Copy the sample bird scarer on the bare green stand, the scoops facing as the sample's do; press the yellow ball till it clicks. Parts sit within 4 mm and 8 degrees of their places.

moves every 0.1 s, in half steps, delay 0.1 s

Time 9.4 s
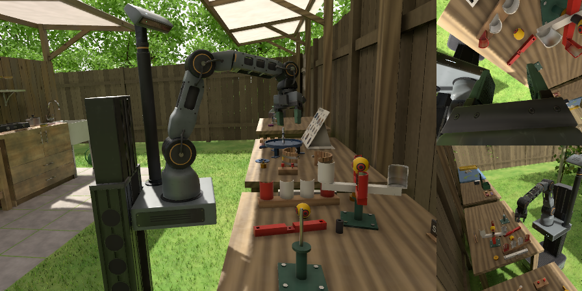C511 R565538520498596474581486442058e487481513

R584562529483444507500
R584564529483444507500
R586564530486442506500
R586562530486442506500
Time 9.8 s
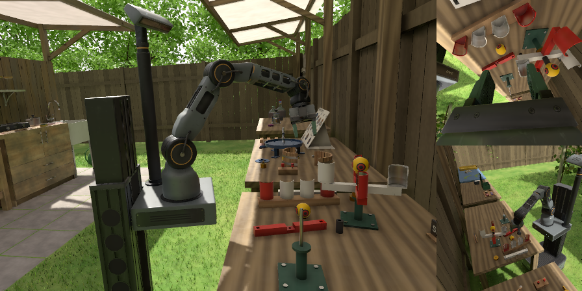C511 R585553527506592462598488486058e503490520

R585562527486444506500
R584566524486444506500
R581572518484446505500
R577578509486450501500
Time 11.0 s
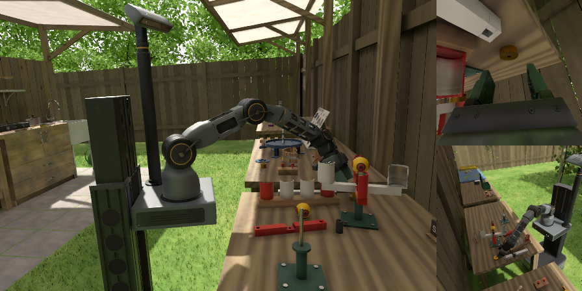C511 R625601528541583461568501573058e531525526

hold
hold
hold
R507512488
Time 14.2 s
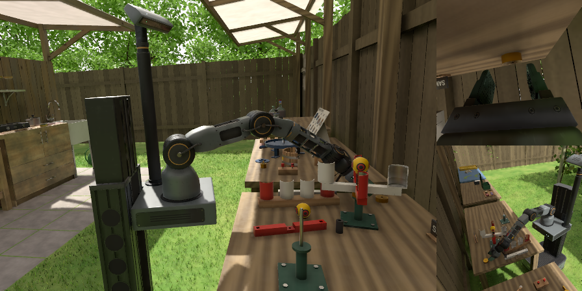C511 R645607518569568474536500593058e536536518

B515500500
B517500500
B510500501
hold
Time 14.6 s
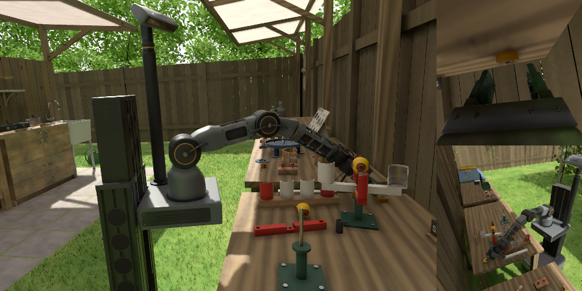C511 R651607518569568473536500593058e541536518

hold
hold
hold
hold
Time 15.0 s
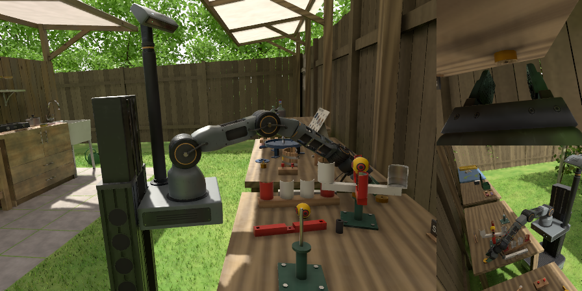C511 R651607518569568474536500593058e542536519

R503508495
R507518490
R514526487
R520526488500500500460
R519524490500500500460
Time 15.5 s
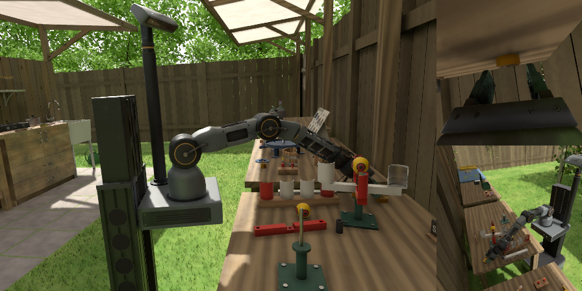C511 R652610517569568474536500593058e543540518

R517518493500500500460
R509508496
R503502499500500500460
R500500500500500500490
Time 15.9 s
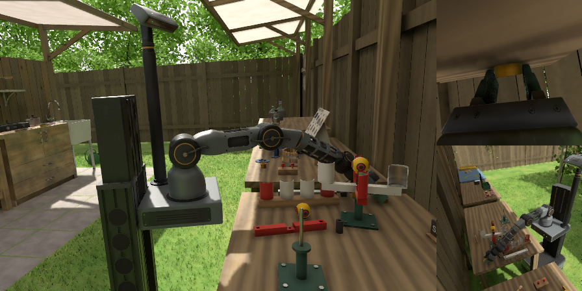C511 R656614515569568473536500593043e544548517

R501500503500500500490
R501500503500500500490
hold
hold
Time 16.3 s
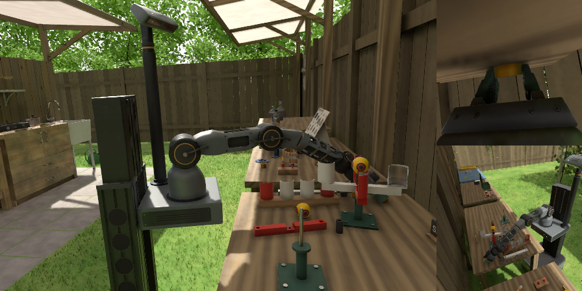C511 R656614515568568473536500593043e544548517

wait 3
R486488504
R472474510
R455450517501506498500
R439438522500510500500
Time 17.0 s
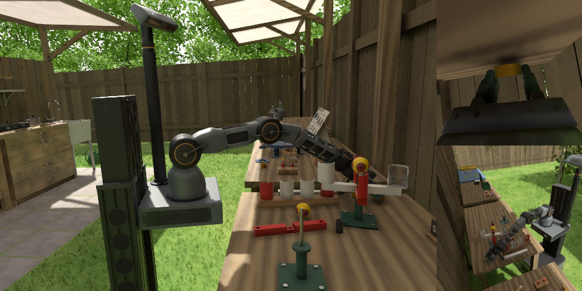C511 R652610517569568473536500593043e543542518

R429430523500514500500
R425426526499516502500
R425426526499516502500
R423426525500516500500
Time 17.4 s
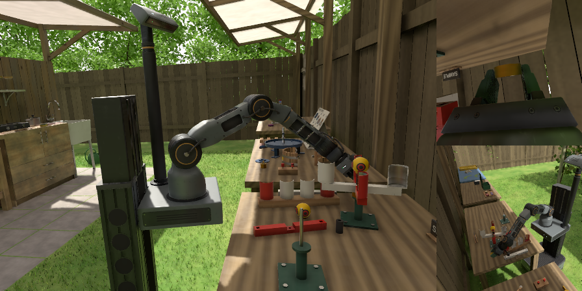C511 R639598521566567468544500590043e536521521

R423426522500518500500
R420428519500520500500
R414434509499522502500
R409440492499524502500
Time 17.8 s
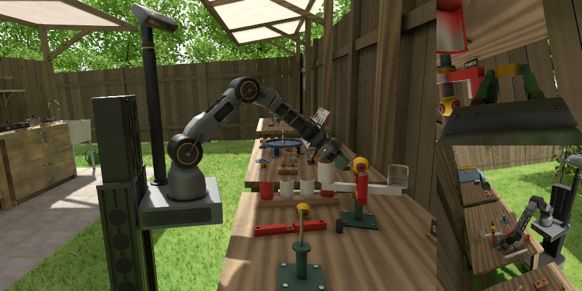C511 R620581527561567459556500583043e524504524

R406452473500528500500
R404464458500530500500
R406476443499532502500
R409484436499532502500
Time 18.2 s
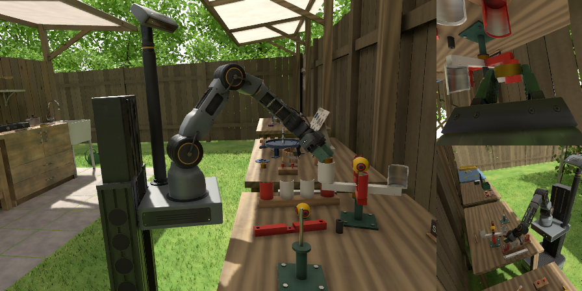C511 R601572521552567448571500570043e511492523

R410490432500534500500
R410492430500534500500
R411492428499532502500
R412490426501532503500
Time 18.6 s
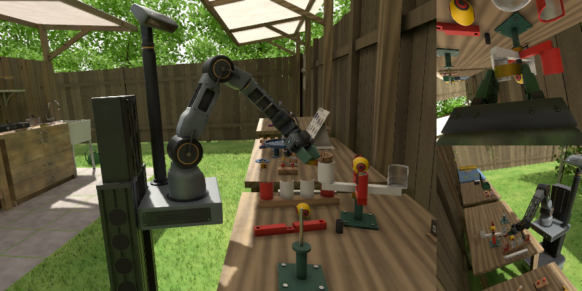C511 R582570507539567437585500553043e501485517

R417490422499534502500
R424490417500536500500
R435492409500536500500
R446492401500534500500
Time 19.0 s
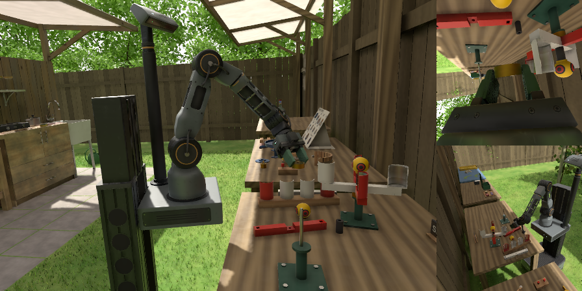C511 R565569490523568430595500531043e491481512

R461492395499534502500
R471492392499534502500
R480492392500534500500
R485492392500532500500
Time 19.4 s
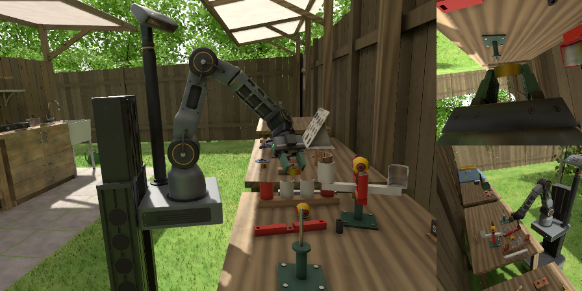C511 R557567469506568427600500508043e489480506

R487492391500532500500
R488492390499532502500
R487494389499532502500
R486494390500532500500
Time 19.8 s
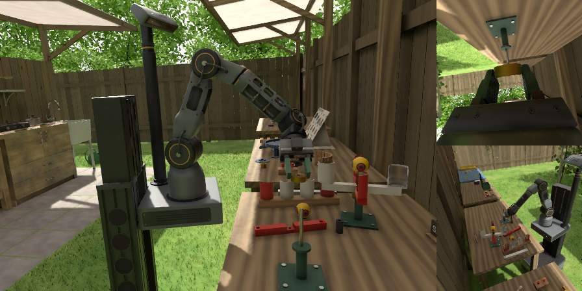C511 R554566446488568428599500485043e493481500

R486492390498532499500
R487492393498530499500
R488492399500528500500
R490494408500526500500
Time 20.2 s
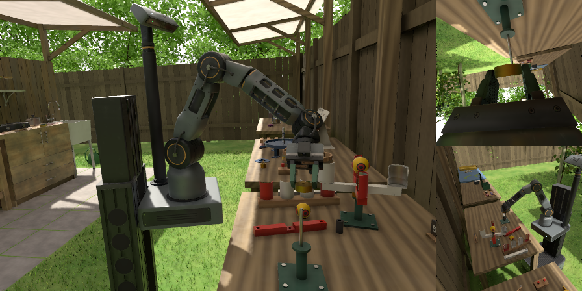C511 R550565424473568432593500463043e499485491

R492494430499520502500
R494496452499514502500
R497496476
hold
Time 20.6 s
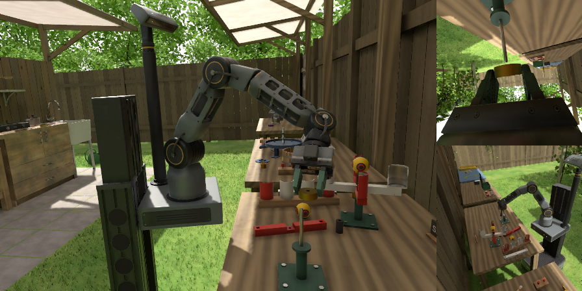C511 R549564411464568436587501451043e504490483

hold
hold
R490502488
R480506478
R473508470
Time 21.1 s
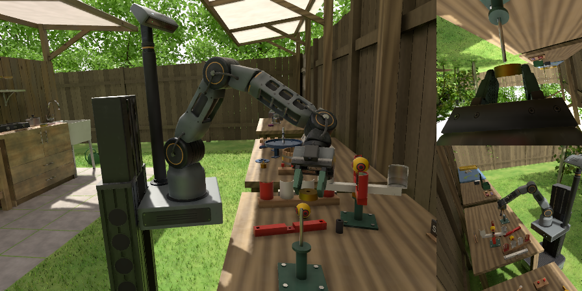C511 R548564410464568436587501451043e504490482

R474508473
R483510482
R491512491
R499514497
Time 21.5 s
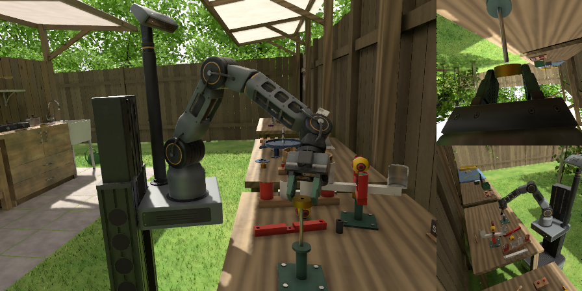C511 R543566404464568436587501451043e502490480

R500516500
R499524502
R500536500
R500546500
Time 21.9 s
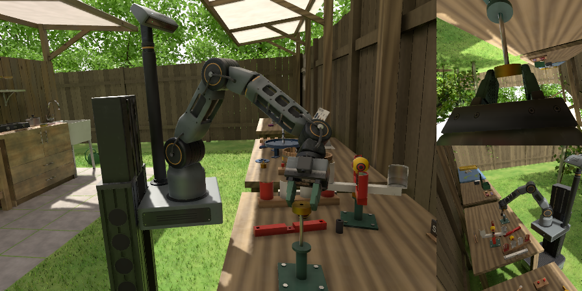C511 R543570404464568436587501451043e504491478

R500554500
R500556500
R500556500
R499552502
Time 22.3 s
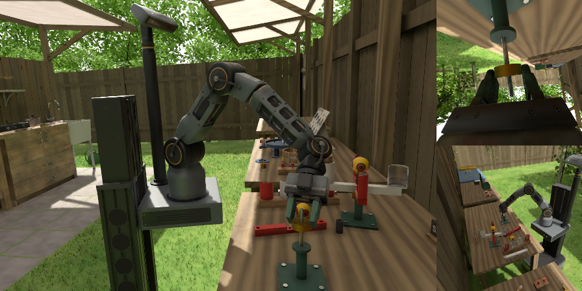C511 R543581404464568436587501451043e508495476

R499544502
R499532502
R500520500
R500510500
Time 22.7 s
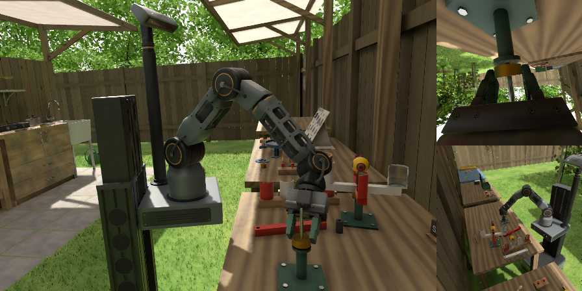C511 R543590404464568436587501451043e511499473

hold
hold
R500504500501502498513
hold
hold
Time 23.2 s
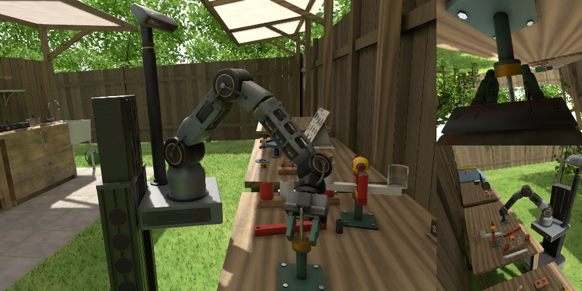C511 R543591404464568436587500451043e512500473

hold
hold
hold
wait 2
R507486513
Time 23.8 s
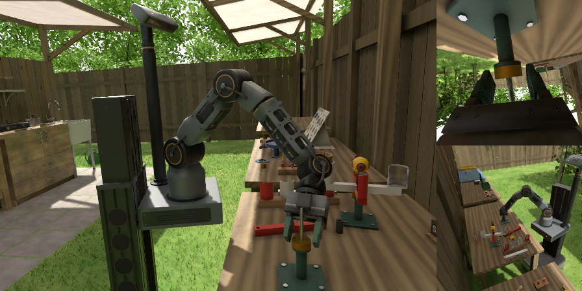C511 R543592404464568436587500450056e512500472

R515474528
R523464546501504498500
R528464558506510494482
R526482561511518488500
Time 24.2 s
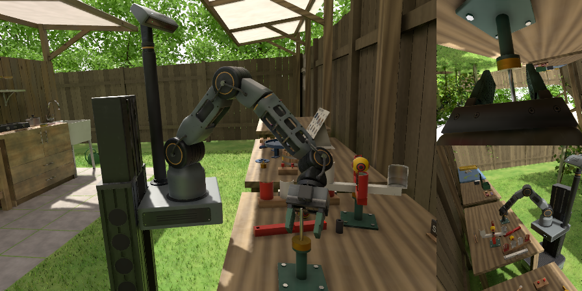C511 R545587409464568437586500450056e511497476

R520504560514524482500
R516518556516528479500
R517520554518528478500
R518518555518528478500
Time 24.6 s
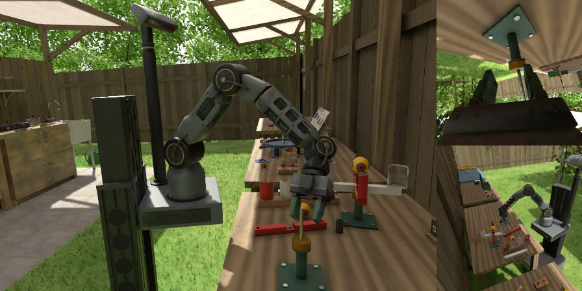C511 R550587422463578449577495436044e511495480

R517518557516530479500
R517518557516530479500
R517518557518528480500
R520518556518528480500
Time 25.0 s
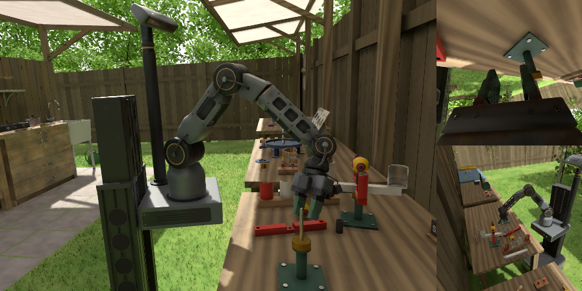C511 R554590434467588466561492421038e511495482

R519518558518528480500
R519520558516528479500
R519522558517528477500
R523526560515530476500
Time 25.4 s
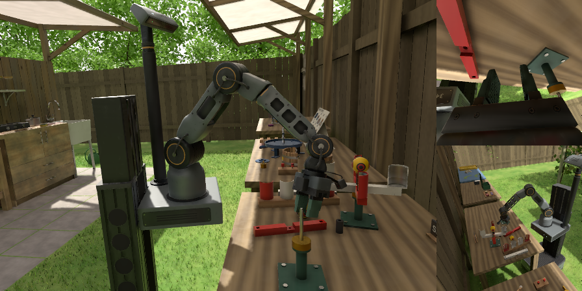C511 R558594445475595481545494411038e511494484

R524530562514530478500
R523538564512528477500
R522542561509526478500
R517538550507520483500
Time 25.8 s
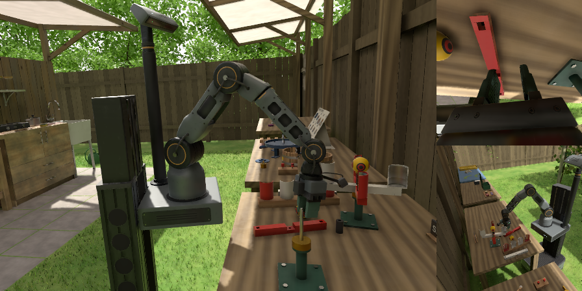C511 R563601459491599496521498402038e512494486

R512528533504512488500
R507516517
R502504505501502498500
R500500500
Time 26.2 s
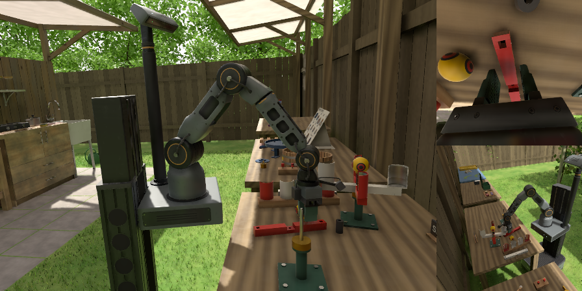C511 R566607467500600500511500401038e514495488

hold
R500502500
R500510500
R500522500
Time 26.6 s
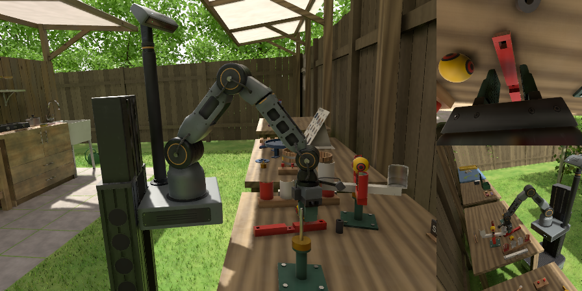C511 R566607467500600500510500401038e514495488

R500532500
R502536501500500500462
R500532500
R500524500
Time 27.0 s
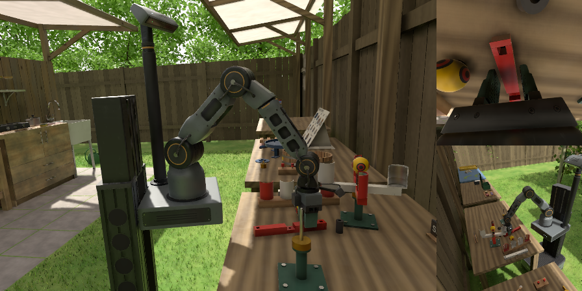C511 R566613467499600500511500401038e517498486

R500514500
hold
R500504500
hold
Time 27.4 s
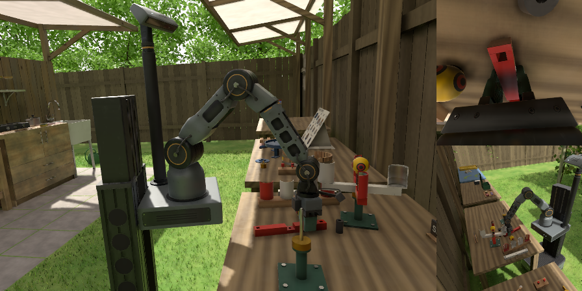C511 R566616467499600500511500401026e519500486

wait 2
R500488500
R499468497500498500500
R498440492500490500500
R496420486500480500500
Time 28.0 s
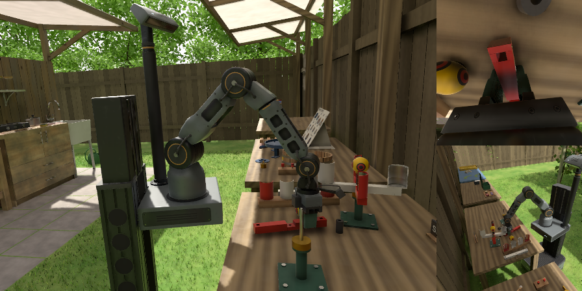C511 R566612467500600500512500401025e517498486

R494406481500474500500
R493402478500470500500
R494400477500470500500
R493400474500468500500
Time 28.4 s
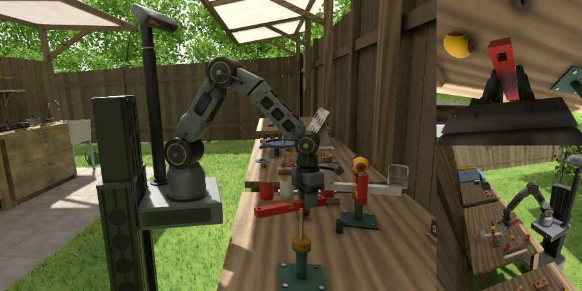C511 R565592463500600500531500405025e507490488

R490404468499464502500
R487410457499460502500
R484422441500452500500
R479434428500446500500
